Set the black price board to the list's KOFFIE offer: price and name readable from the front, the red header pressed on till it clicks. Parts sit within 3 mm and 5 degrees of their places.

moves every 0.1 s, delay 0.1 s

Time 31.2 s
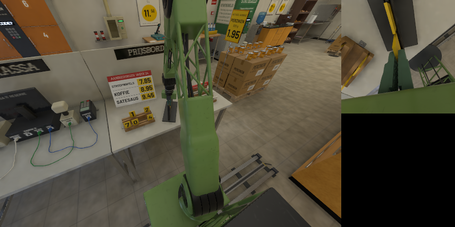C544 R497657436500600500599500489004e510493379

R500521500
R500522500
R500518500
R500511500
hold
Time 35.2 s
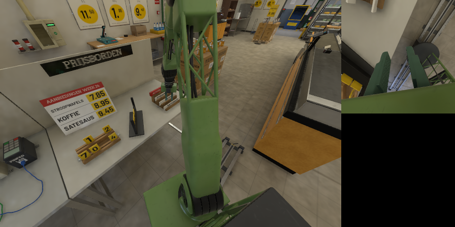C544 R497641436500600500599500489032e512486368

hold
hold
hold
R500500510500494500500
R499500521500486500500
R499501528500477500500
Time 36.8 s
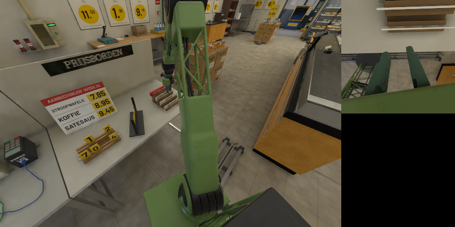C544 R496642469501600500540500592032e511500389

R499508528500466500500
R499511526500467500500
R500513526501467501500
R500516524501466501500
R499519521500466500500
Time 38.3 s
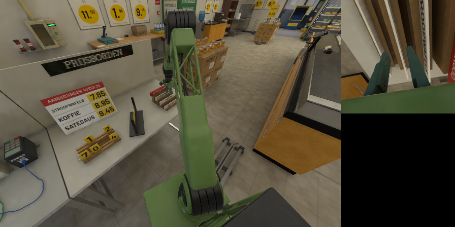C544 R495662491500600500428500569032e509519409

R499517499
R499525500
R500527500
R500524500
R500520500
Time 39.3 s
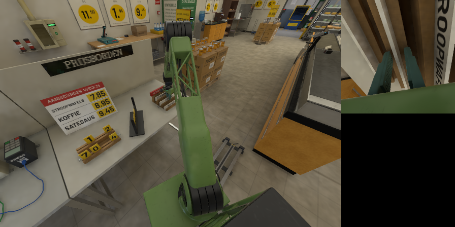C544 R495680491500600500428500569024e508529417

R500499500500500500476
R500500500
hold
hold
hold
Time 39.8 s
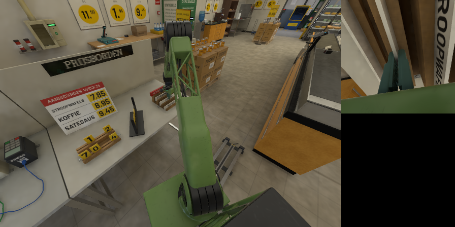C544 R495680491500600500428500569004e508528417

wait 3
R500490500
R500479500
R500465499
R500457500
R500449500
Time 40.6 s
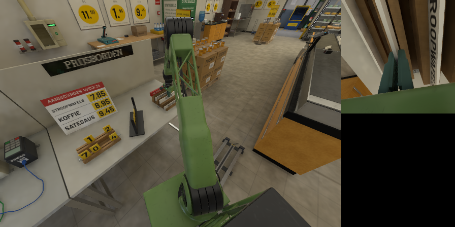C544 R495669491500600500428500569004e509521411

R499447499500502500500
R493449493500508500500
R486454486500516500500
R476466477500524500500
R469480469500530500500
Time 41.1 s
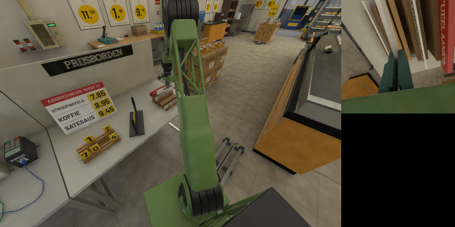C544 R491643487500600501440500580004e507506396

R464491464500533500500
R463496463499533501500
R463499462499533501500
R463499463500533500500
R463499462500533500500
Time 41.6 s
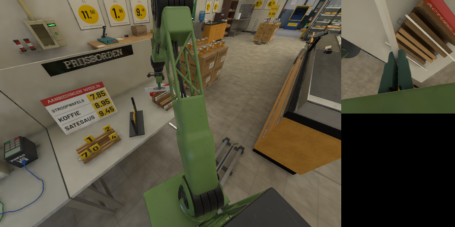C544 R474639469500600500491500600004e499500386

R463500463499534500500
R464501462499534500500
R463500463500533500500
R463499462500533501500
R463499462500533501500
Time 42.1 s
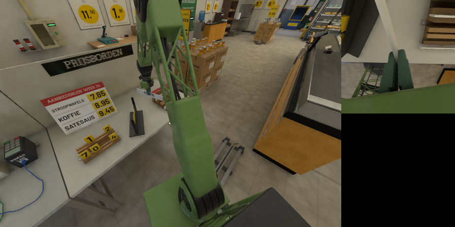C544 R454639449501600501551499586004e488495374

R463500463499534500500
R463500463499533500500
R464500464500532501500
R466500465500529501500
R473500472500519500500
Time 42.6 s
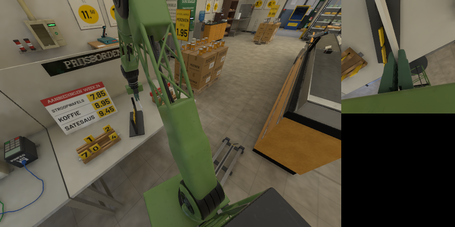C544 R432639427500600501593500536004e476491361

R481500481499509500500
R490500490
hold
hold
hold
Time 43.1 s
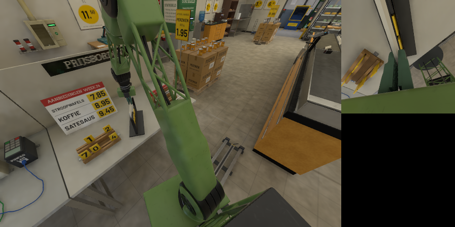C544 R425639420500600500597500523004e473491358

hold
R500506500
R501512500
R500514500
R500512500
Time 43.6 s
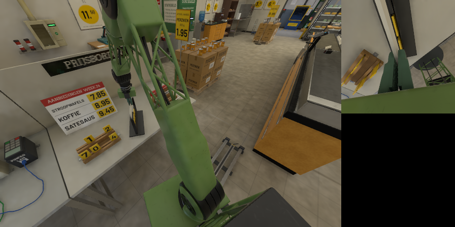C544 R425643420500600500597500523004e471492360

R500514500501500500500
R500517501
R500522500
R500523498
R500521499
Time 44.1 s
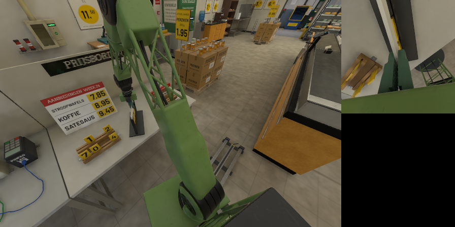C544 R425650421500600500597500523004e468496364

R500520499
R500513499
R500505499
hold
hold
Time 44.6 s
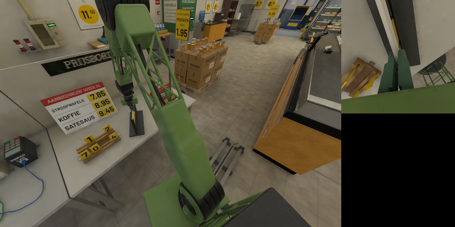C544 R425657421500600502597500523004e466499367

R500501499498500500518
hold
hold
hold
hold
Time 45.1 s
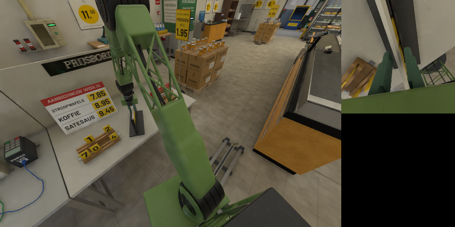C544 R425658420500600500597500523024e466499368

hold
hold
hold
R500488501
R501476503500499500520
R506465510500496500500
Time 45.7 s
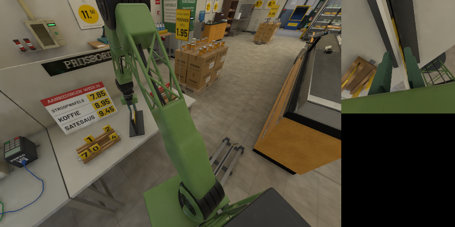C544 R425654421500600500597500523025e467498367

R512464521500491500500
R518473534500481500500
R522486542500472500500
R524497547500467500500
R525499548500466500500
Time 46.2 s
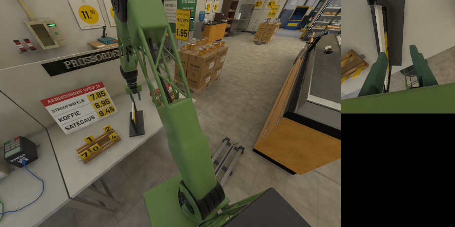C544 R434641436500600500584500554044e476494367

R526499549501466500500
R526501549501466499500
R526501548500465499500
R525500549500465500500
R525501549501466500500
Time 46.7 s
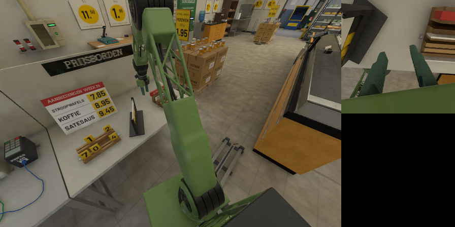C544 R448641462500600499535501594044e484501382

R526500548501466500500
R526500548501466500500
R526501549500465500500
R525503549500465500500
R525504548501466500500
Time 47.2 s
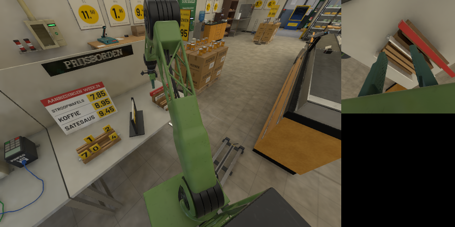C544 R462641489500600499472501596044e491511397

R525507547501467500500
R524510544501470500500
R518514534501479500500
R511515521501489500500
R504510509
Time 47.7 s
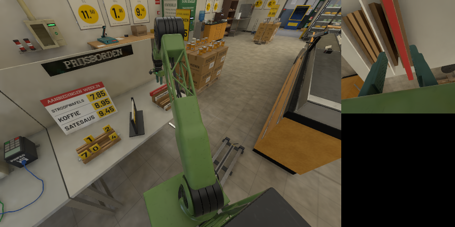C544 R473646510500600500429500570044e498525412

hold
hold
R500500500
hold
hold
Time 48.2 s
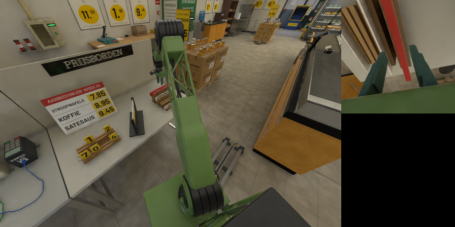C544 R474648512500600500428500569044e498527414

hold
hold
hold
R499500500
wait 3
R500508499500499500494
R500518499
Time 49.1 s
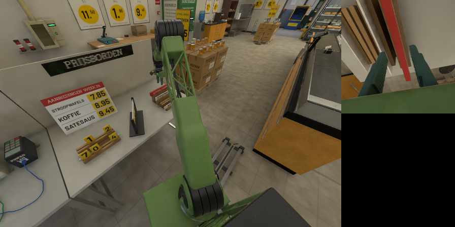C544 R473648512500600500428500569044e498527414

R500527500
R500529501
R500526501
R501521500
R501517499
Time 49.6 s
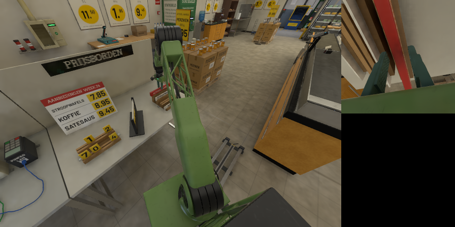C544 R473662512500600500427500569038e497533418

R500514499
R499509500
hold
hold
R500500500500500500462
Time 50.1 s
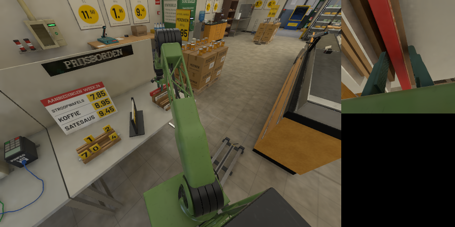C544 R473666512500600500427500569038e496536420

hold
hold
hold
hold
hold
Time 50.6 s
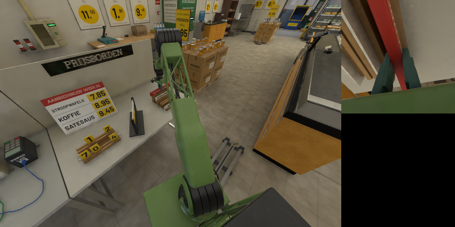C544 R473666512500600500427500569017e496536420

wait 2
R500490500
R500479500
R500465500500502500500
R500457499500505500500
R495453490500515500500
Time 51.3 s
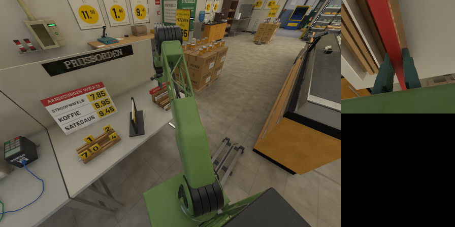C544 R473656512500600500429500570017e498530416

R489456480500525500500
R482468467499529500500
R478481458499531500500
R475491453499532500500
R474496452500531500500
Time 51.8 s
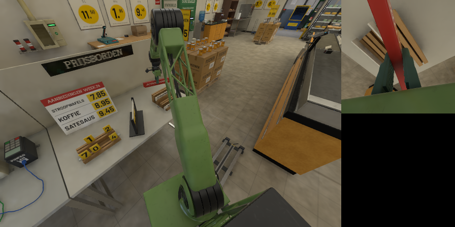C544 R467639499500600500464500593017e495517403

R474499452500531500500
R474500451499532500500
R475500452499532500500
R475500452499532500500
R474499452499531500500
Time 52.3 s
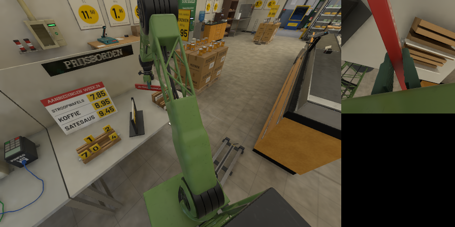C544 R453639473500600500523500597017e488505388

R474499452500531500500
R474500452500532500500
R475500451499532500500
R475499452499532500500
R475500453500531500500
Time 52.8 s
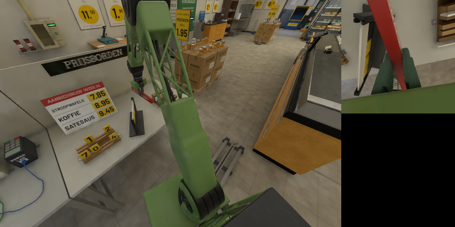C544 R439639447500600500574499568017e480496373

R475499454500529500500
R477500456499526501500
R482500465499518501500
R487499476500508500500
R493500488
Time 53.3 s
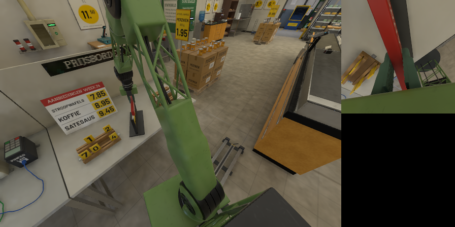C544 R427639424500600500597500525017e474491360

hold
hold
hold
R500500500500501500500
hold
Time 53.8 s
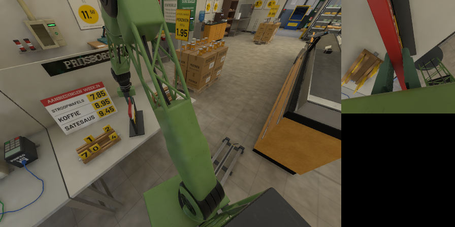C544 R425639420500600500597500524017e473491358

hold
R500506500
R500512500
R500515500
R501514500
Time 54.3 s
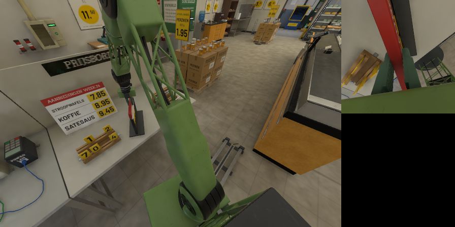C544 R425641420500600500597500523017e472492359

R500512500
R500511500
R500511499500500500500
hold
hold
R499504499
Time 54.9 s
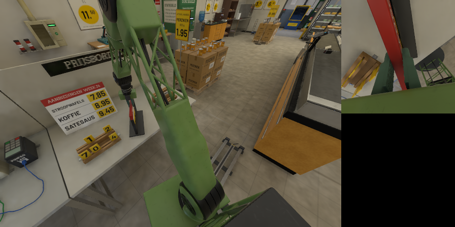C544 R425645421500600500597500523017e470493362

R499498499
R499496499
hold
hold
R499496499500500500532
hold
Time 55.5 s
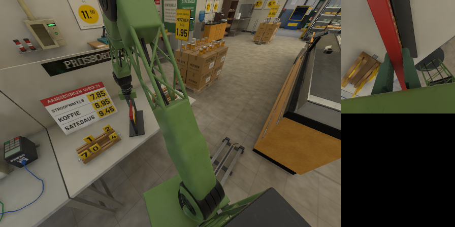C544 R425645420500600500597500523017e471493361

hold
hold
hold
hold
R500494500
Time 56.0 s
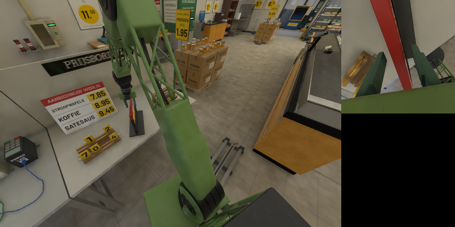C544 R425644420500600500597500523049e471493361

R500483500
R501469500500500500540
R501456499500500500540
R504452492500500500540
R509456480500500500540
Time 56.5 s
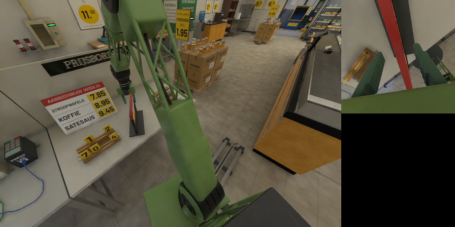C544 R425631420500600500597500523064e476487354

R513468474
R512481476
R508491483
hold
hold
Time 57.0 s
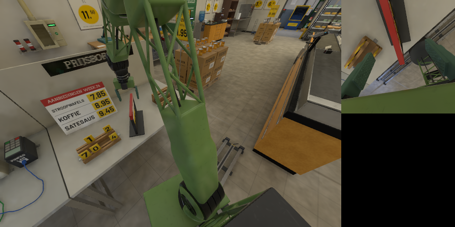C544 R431616410500600501597500523104e486478340

hold
hold
hold
R500500500
hold
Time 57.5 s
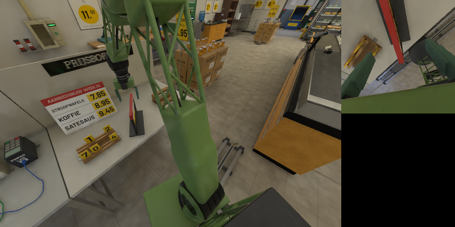C544 R431616409500600500597500523104e486478340

hold
hold
hold
hold
hold
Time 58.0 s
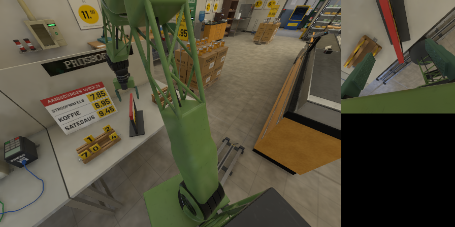C544 R431616409500600500597500523104e486478340

done
